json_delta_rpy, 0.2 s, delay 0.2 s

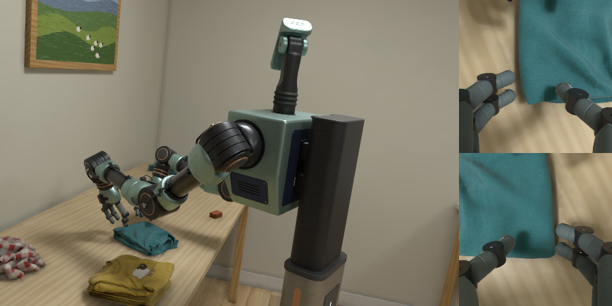R 600 -65 66, -3 41 -91, 100 -5 -6, 44, tips 0 -31 146, 12 30 147, -12 30 147. L 608 56 67, -8 -40 -91, -99 9 5, 44, tips 0 31 146, 12 -30 147, -12 -30 147. Base. Camera -485 1069 646, 54 -82 -19, -82 -56 12

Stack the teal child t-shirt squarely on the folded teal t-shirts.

{"right": {"position": {"x": 0.6, "y": 1.1, "z": -12.7}}, "left": {"position": {"x": 0.9, "y": -2.7, "z": -13.1}, "rotation": {"roll": 0.5, "pitch": 0.1, "yaw": 0.0}}}
